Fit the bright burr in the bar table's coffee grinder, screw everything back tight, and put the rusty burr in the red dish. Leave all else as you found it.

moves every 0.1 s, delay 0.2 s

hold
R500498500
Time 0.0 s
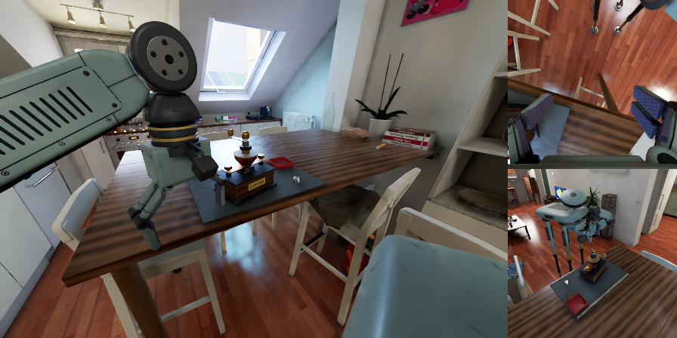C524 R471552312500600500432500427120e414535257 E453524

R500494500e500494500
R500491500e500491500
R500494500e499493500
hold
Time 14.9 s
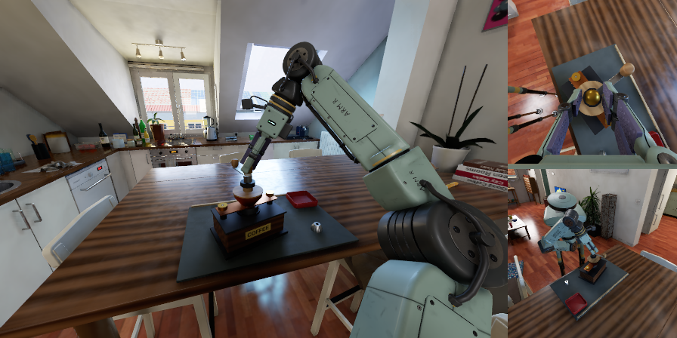C518 R496531356453588511523500597035e561540294 E513519

R499500500500558501500e494488493
R499500500500557501500e486483499
R499499499500546500500e483488508
R499500500500529500484e485497515
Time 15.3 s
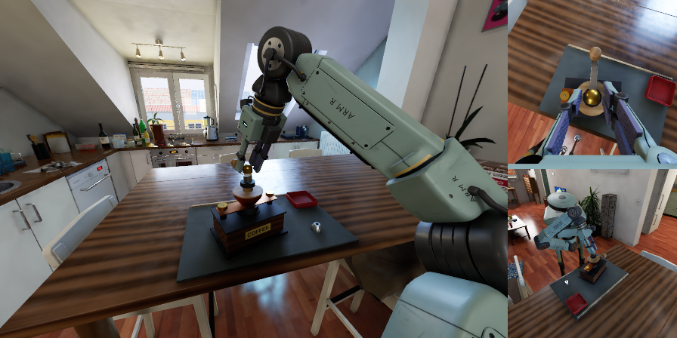C518 R496531356477588543588500547035e564536286 E513519

R500501500500505500500
R501500500500484500500e507517512
R502499500500464500500
R501499500500449500500
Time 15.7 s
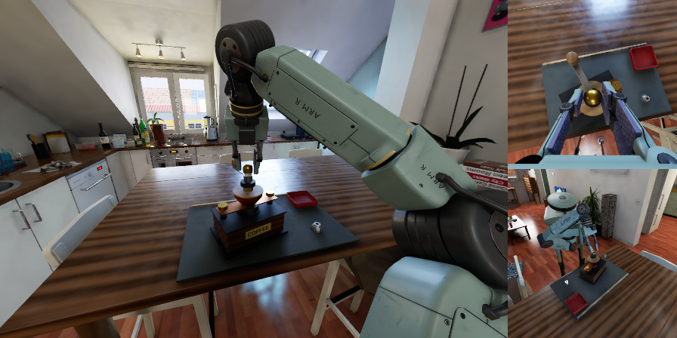C518 R495531355497587548600500506029e559533290 E513519

R501500500500442500500e506530518
R501500501500443500500e499516513
R501500501500442500500e491506514
R501500501500444501500e483499517
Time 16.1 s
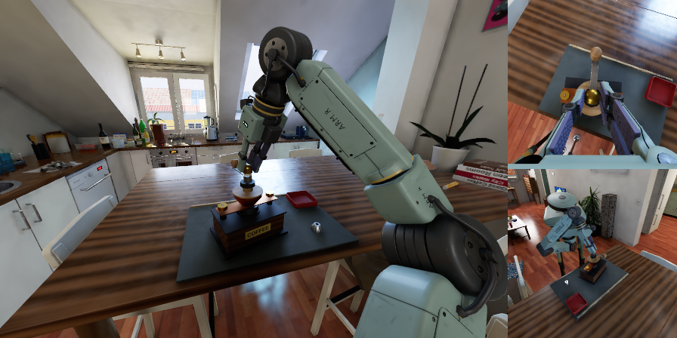C518 R496531356469588537576500566025e563546298 E513519

R500499501500456501500e483491510
R500499501500472500510e489483498
R500499500500495500500
R500499499500517500500e513491479
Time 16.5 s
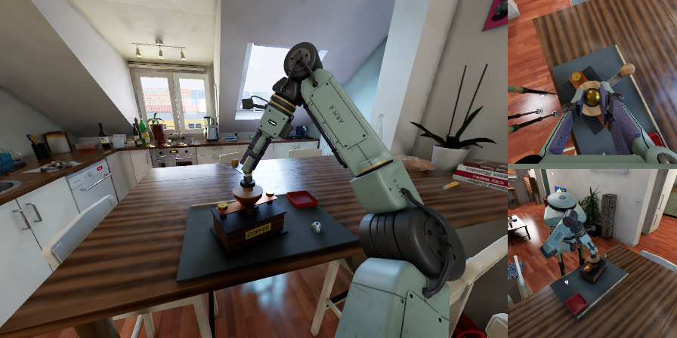C518 R496531356451587503507500600025e557546303 E513519

R500500499500537500500
R500500498500551500500e523487460
R499500498500558500500e516490469
R499500499501559500500e506491483
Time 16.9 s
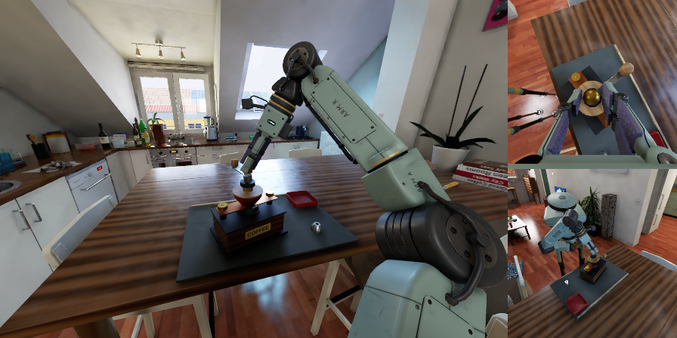C518 R496531356453587511524500597035e561540295 E513519

R499500500500559500500e495487493
R499500499500556501500e485483500
R498500499500544500500e482489509
R499500500500530500500e485496514
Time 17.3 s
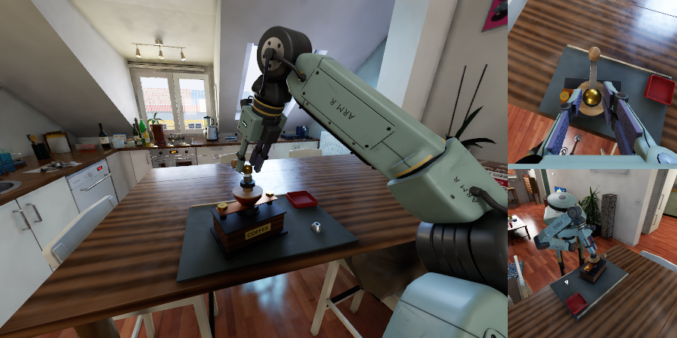C518 R496532356478588543589500545035e564536286 E513519

R500500501500515500500
R500500500500505500500
hold
hold
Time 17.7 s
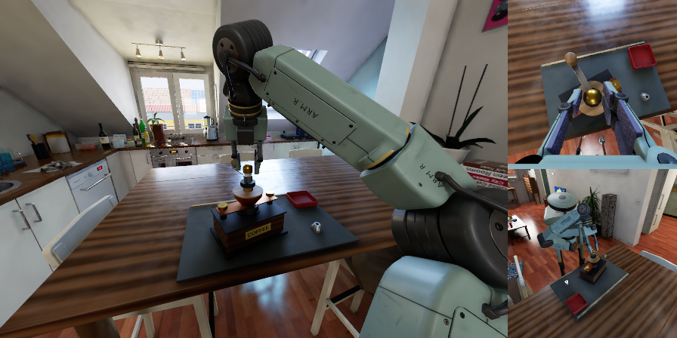C518 R495531355500587549600500500035e558532290 E513519

R500500500500490500484
R501500500500478500500e510520511
R502500501499462500500
R502500501499449500500
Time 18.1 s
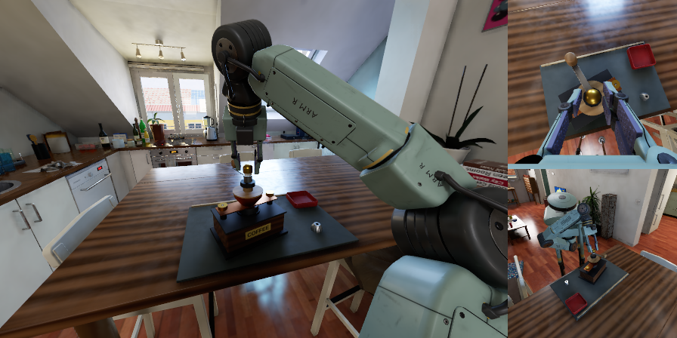C518 R495531355498587549600500504035e559533290 E513519

R501501502500443500500e506529518
R501501502500441501500e500516512
R501501502500442501494e492506513
R500501502500444500500e482499517
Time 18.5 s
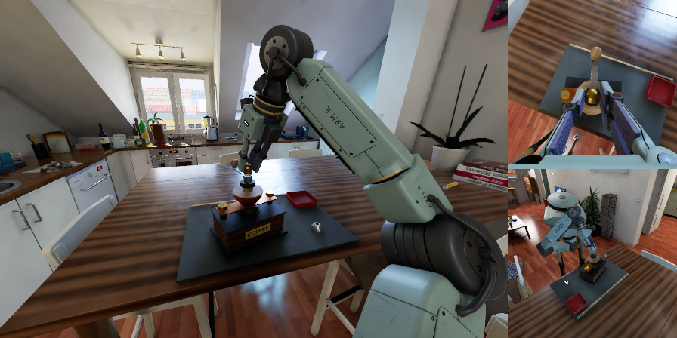C518 R496531355468588536575500566025e562546298 E513519

R499500501501457500500e483490509
R499500501501472500511e489482497
R499500500501494500500e502485487
R499500499501516500500
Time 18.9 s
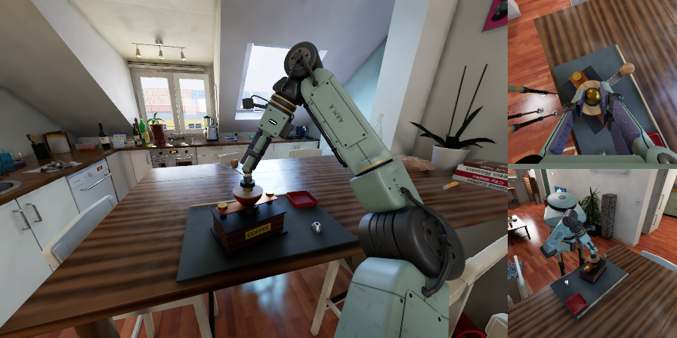C518 R496531356451587503507501600025e557545303 E513519

R500500499500537500500
R501500499500551500500e523489463
R500500498500557500500e515491472
R498500498500558500500e505491483
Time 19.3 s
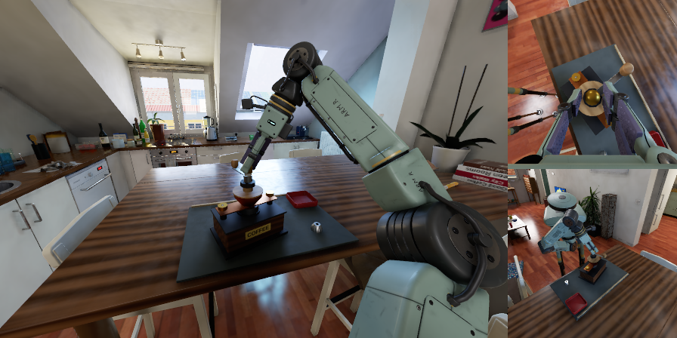C518 R496531356453587511524500597036e561540295 E513519

R498500499500558500500e494486492
R498499500500557500500e485483500
R499499500500545500500e482488509
R499500500500529500483e485497515
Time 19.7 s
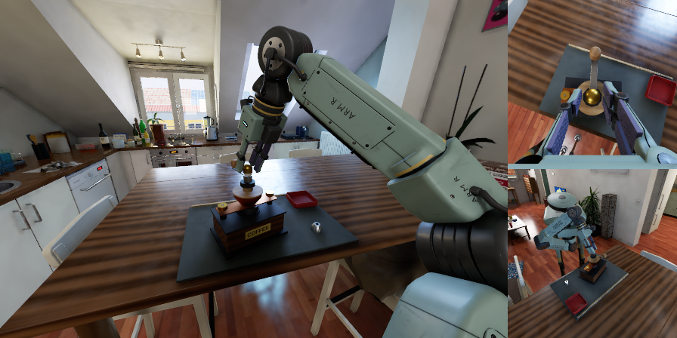C518 R496531356478588543588500547036e564536286 E513519

R500500500500506500500
R500500500500484500500
R502500500500464500500e513530516
R502500501500449501500
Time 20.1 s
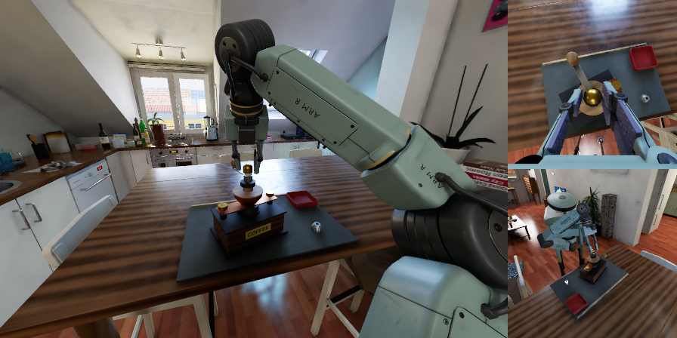C518 R495531355497588548600500506031e559533291 E513519

R502500501499442500500e506529518
R501501501500441500500e499514512
R501500502500442500500e491505513
R500500502500445500500e482499517
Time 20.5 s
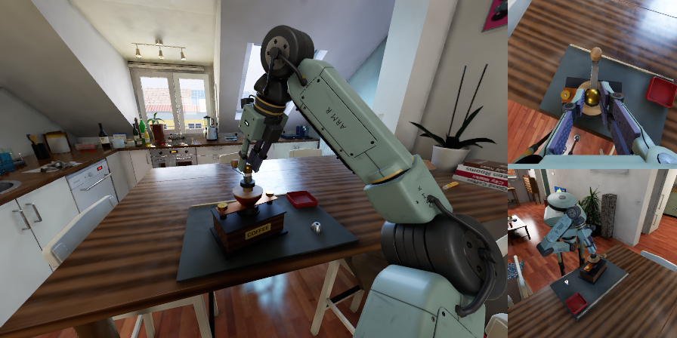C518 R496531356468588536575500566025e562546298 E513519

R500500501501457500500e483490509
R500500501501472501511e490483496
R500500500501495500500
R500500499501517500500e514490479
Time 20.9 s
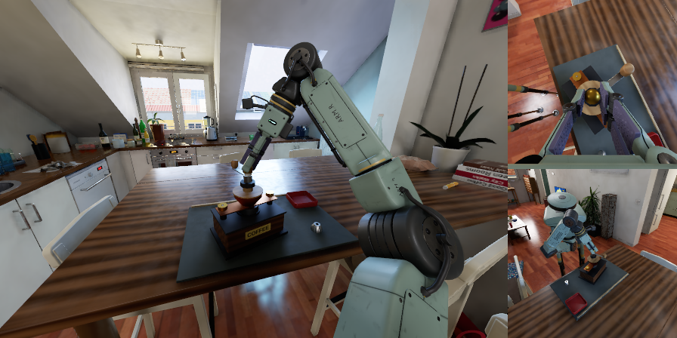C518 R496531356452587502506501600025e557545303 E513519

R500500499500537499500
R500500498500551500500e523488463
R499500498500558500500e517492472
R499500499501558500500e506491483
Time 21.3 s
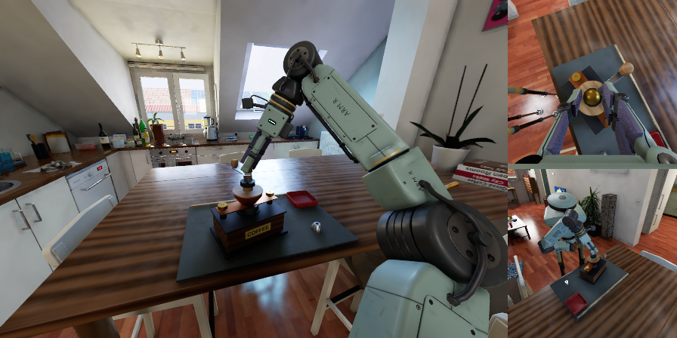C518 R496531356453588511524501597036e561540295 E513519

R499500500500558500500e494488494
R498499499500555500500e485486503
R498499499500545500500e482488509
R499500500500531500500e485494512
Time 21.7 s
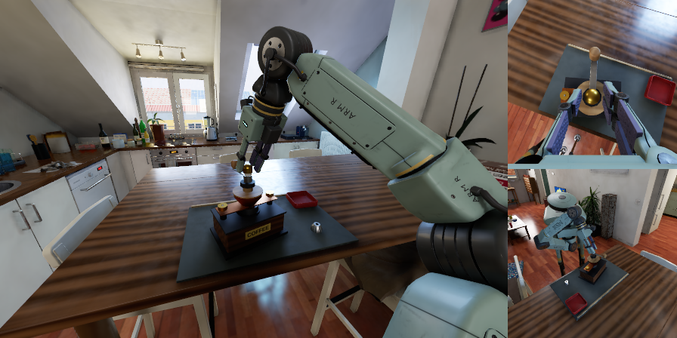C518 R496531356478588542588500547036e564536286 E513519

R500500501500516501500
hold
hold
hold
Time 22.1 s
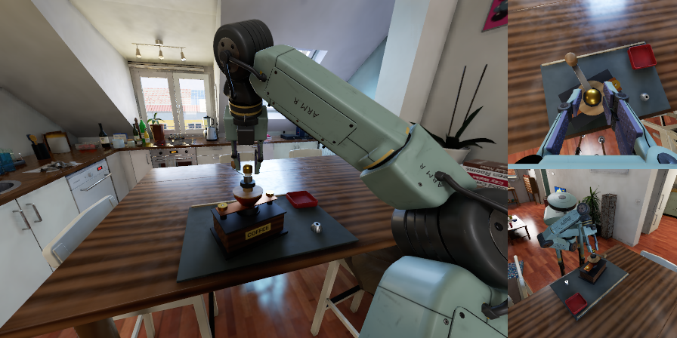C518 R495531355500588548600500500036e558532290 E513519

R500501500500490499483
R501501500500478499500e509519510
R502500500500462499500
R502500501499449500500
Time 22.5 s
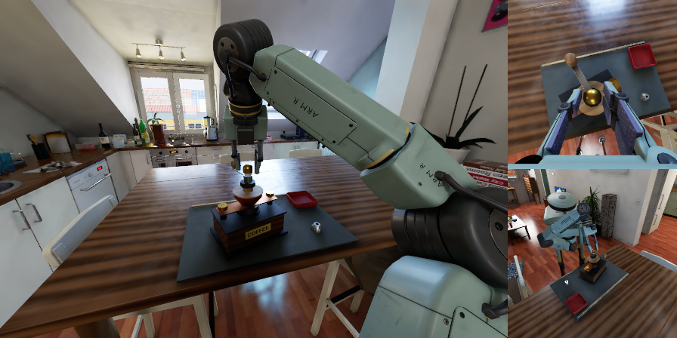C518 R495531355498587548600500504036e559533290 E513519

R501500501499444500500e505528518
R501500501500442500500e499516515
R500500501500442500492e491506514
R500500501500445500500e483498515
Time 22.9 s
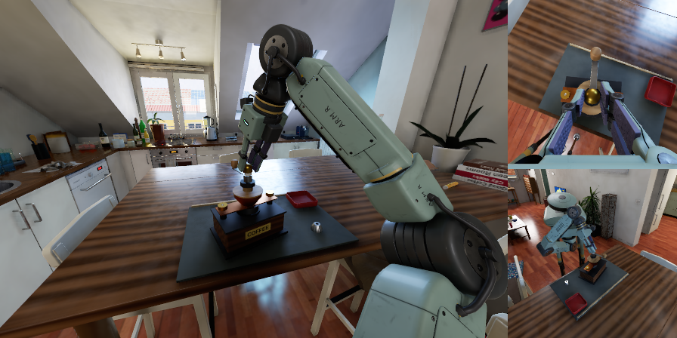C518 R496531356469588536575500566026e562545298 E513519

R500500501500455501504e483489508
R499500500500472501510e490482496
R499500500500495500500e502484486
R500500500500516499500e512489479
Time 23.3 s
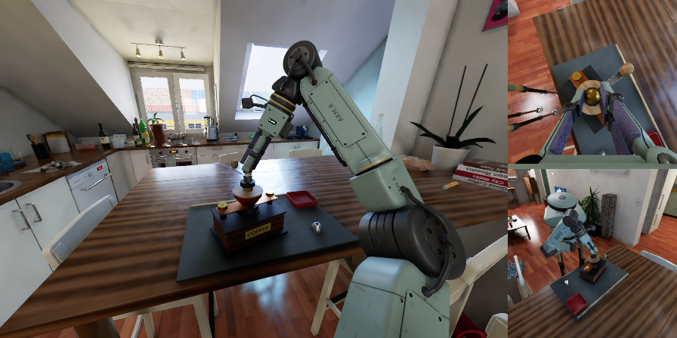C518 R496531356452588503506500600025e557545303 E513519

R501500499500537500500
R500500498501552500500e523490463
R499500498501558500500e516494473
R498500499501557500500e505495488
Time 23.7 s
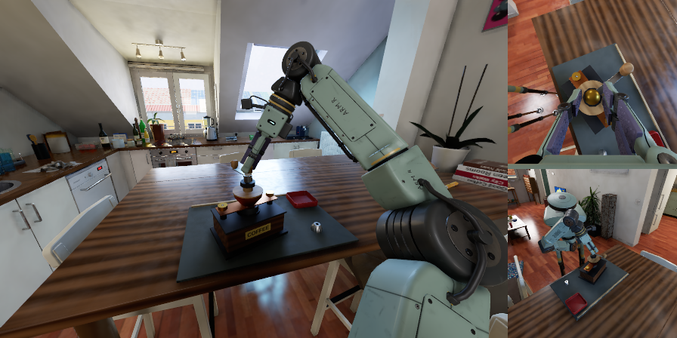C518 R496531356453588511523501597036e561539294 E513519

R499500500500558500500e495487492
R499499499500556500500e485483499
R499499499501545500500e483489509
R498500500501529500484e486498516
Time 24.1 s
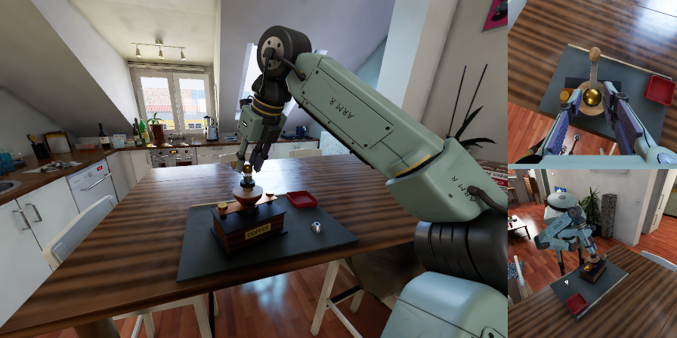C518 R496531356478588542588499547036e564535286 E513519

R500500501500505501500
R501500500499484500500
R502500500499463500500e512529516
R501500501499449500500
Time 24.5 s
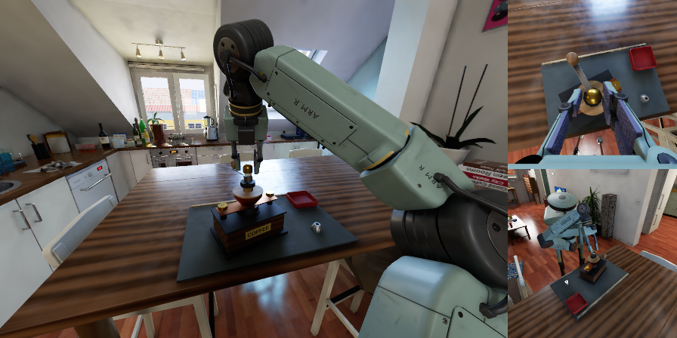C518 R495531355498587549600499506032e559534291 E513519

R501500501500443500500e506529518
R501500501500442500492e500515511
R501501501499441501500e491506513
R500500501499445501500e483498516
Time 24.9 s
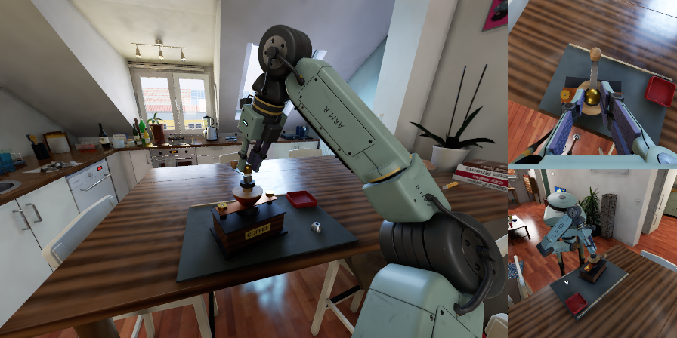C518 R496531356469588536575499566026e562546298 E513519

R500500501500455501504e483489509
R500500500500472500510e490482496
R500500499500496500500e501485487
R500500500500517500500e513490479
